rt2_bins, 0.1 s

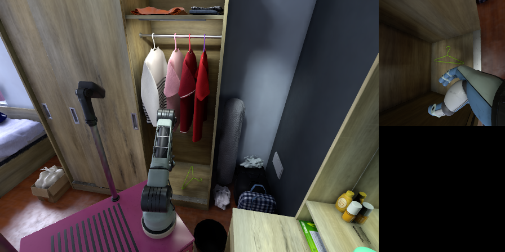R 602 418 550, 23 96 -14, 52 -24 -82, 52, tips 12 7 104, 20 72 105, 6 72 106, -8 34 56, -18 33 50. Camera 54 -645 1588, 50 70 -51, 82 -57 1

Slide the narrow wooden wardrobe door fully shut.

0 118 131 144 126 120 117 88 128 128 128 128 128 128 128 128 128 128 128 128 128 128 128
